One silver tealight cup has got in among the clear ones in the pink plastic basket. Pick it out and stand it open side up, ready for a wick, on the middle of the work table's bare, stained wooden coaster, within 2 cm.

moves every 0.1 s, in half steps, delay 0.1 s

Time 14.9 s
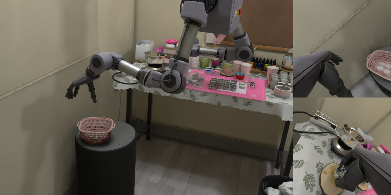C522 R561657744500600500439500579031t516523624i522569626m505569625r488543555l472540550e648606686 L440647597500600500591500458096t515512623i526395624m505394625r484394622l460398603e538610560

R500524500
R500516500
hold
hold
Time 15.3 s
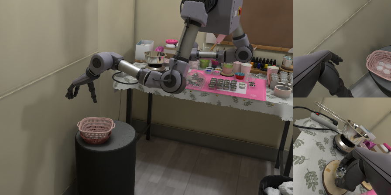C522 R561663745500600500439500579031t516523624i522569626m505569625r488543555l472540550e646607685 L440647597500600500591500458096t515512623i526395624m505394625r484394622l460398603e538610560

Rt500510498i500493498
hold
Rt500508499i500495499m500498500
Rt500503500i500498500m500499500
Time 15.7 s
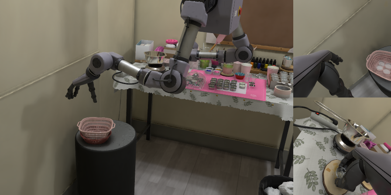C522 R561663745500600500439500579031t515523624i522568625m505569625r488543555l472540550e647607685 L440647597500600500591500458096t515512623i526395624m505394625r484394622l460398603e538610560

Rt501500500i500501500m500501500
Rt501499500
Ri500501500m500501500
Rt500499500i500501500m500501500
Rt500497500i500503500m500503500
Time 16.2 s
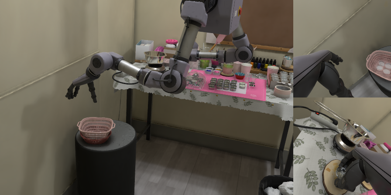C522 R561663745500600500439500579034t516521624i523570626m505570625r488543555l472540550e647607685 L440647597500600500591500458096t515512623i526395624m505394625r484394622l460398603e538610560

Rt500493500i501509500m500507500r500499503l500499503
Rt500495500m500506500r500499505l500499504
Rt500498500i500505500r500499505l500499505
Rr500499506l500499505
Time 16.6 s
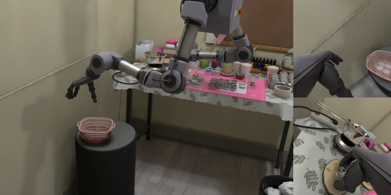C522 R561663745500600500439500579046t516516625i523577626m505576625r488542558l473539553e647607685 L440647597500600500591500458096t515512623i526395624m505394625r484394622l460398603e538610560

Ri500499500r500499505l500499504
R500498500t499499500i500500499m500502500r500499505l500499504
R500488500t499495500i500504500m500505500
R500474500t499492500i501508500m500508500
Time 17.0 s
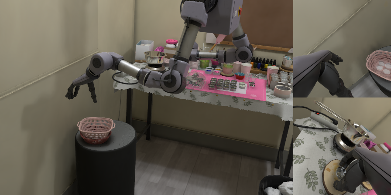C522 R561663744500600500439500579047t515516625i523578625m505578625r489540565l473538559e647607685 L440647597500600500591500458096t515512623i526395624m505394625r484394622l460398603e538610560

R504454500t500492500i501508500m500508500
R510436502
R534430507
R556434514
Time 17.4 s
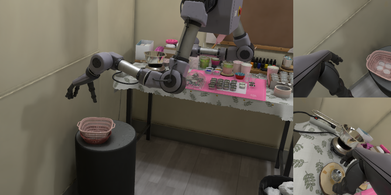C522 R563652745500600501439499579064t515508625i524586625m505586625r489540566l473538560e653603690 L440647597500600500591500458096t515512623i526395624m505394625r484394622l460398603e538610560

R566442514
R562450514
R546466509
R528478505
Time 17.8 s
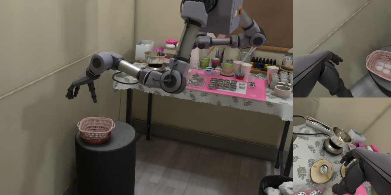C522 R575641747500600501439500579065t515507625i524587625m505587625r489540566l473538560e670585710 L441647597500600500591500458096t515512623i526395624m505394625r484394622l460398603e538610560

R512490500
hold
hold
hold
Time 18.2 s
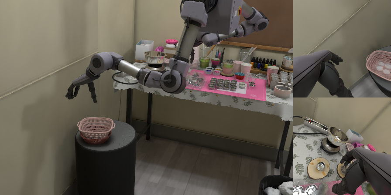C522 R578638748500600500439500579065t515507625i524587625m505587625r489540566l473538560e673570725 L440647597500600500591500458096t515512623i526395624m505394625r484394622l460398603e538610560

hold
hold
hold
hold
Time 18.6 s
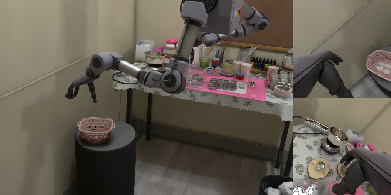C522 R578638748500600500439500579065t515507625i524587625m505587625r489540566l473538560e673570725 L440647597500600500591500458096t515512623i526395624m505394625r484394622l460398603e538610560

hold
hold
hold
hold
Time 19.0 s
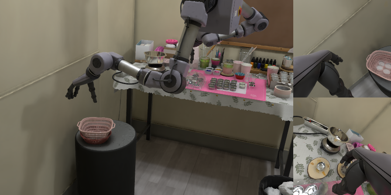C522 R578638748500600500439500579065t515507625i524587625m505587625r489540566l473538560e673570725 L441647597500600500591500458096t515512623i526395624m505394625r484394622l460398603e538610560

hold
hold
hold
hold
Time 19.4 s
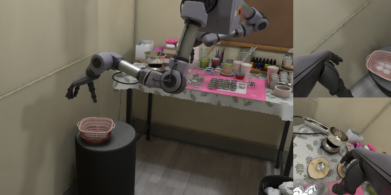C522 R578638748500600500439500579065t515507625i524587625m505587625r489540566l473538560e673570725 L440647597500600500591500458096t515512623i526395624m505394625r484394622l460398603e538610560

done
